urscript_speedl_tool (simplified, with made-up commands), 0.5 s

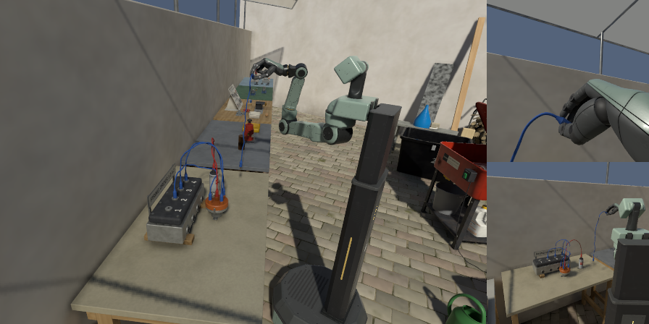R 71 199 1656, -81 55 -22, -58 -69 43, 10, tips 20 39 148, 31 68 150, 8 68 150, -14 52 68. Base. Camera 870, 2 40 91, 100 -4 0

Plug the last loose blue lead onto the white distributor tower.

speedl(in_tool([0.000, 0.000, 0.000, 0.00, 0.00, 0.00]), a=5)
rq_move(255)
set_thumb([-0.003, 0.000, 0.002])
set_index([0.002, 0.001, 0.002])
set_middle([0.000, 0.000, 0.000])
set_ring([0.000, 0.000, 0.000])
set_base([0.000, 0.000, 0.000])
